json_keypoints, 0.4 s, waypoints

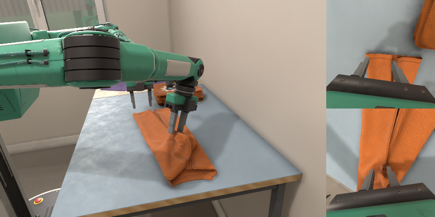R 621 -241 53, -32 -13 -94, 82 46 -34, 33. L 544 33 54, -1 0 -100, 100 -7 -1, 61. Base. Camera 461 -898 428, 17 90 -40, 97 -22 -9
{"right": {"points": [658.8, -224.6, 166.0, 598.7, -252.8, 62.5, 642.5, -228.5, 44.2]}, "left": {"points": [545.0, 33.0, 173.5, 584.3, 30.5, 53.2, 503.8, 35.8, 53.8]}, "base": [0.0, 0.0, 0.000]}

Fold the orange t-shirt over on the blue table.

{"right": {"points": [657.1, -246.3, 185.6, 606.7, -261.8, 74.3, 659.3, -245.8, 62.4]}, "left": {"points": [544.5, 32.6, 174.0, 583.9, 30.2, 53.7, 503.4, 35.5, 54.3]}}
